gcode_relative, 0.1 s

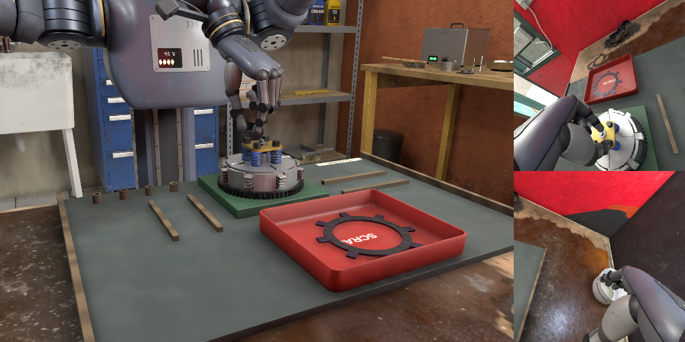R 461 -346 297, 0 0 -100, 92 -39 0, 96, tips 15 -12 123, 21 106 124, 4 106 125, -13 107 122, -28 104 102. L 441 26 125, 1 -1 -100, -87 -49 0, 6, tips 15 -32 124, 15 -62 125, 7 -43 74, -10 -40 66, -22 -40 59. Camera 1060 -232 268, -87 38 -31, 40 92 2

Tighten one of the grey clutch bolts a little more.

T2 G91 G1 X-1.4 Y-0.4 Z-0.6 A0.0 B0.2 C10.3 S5.6
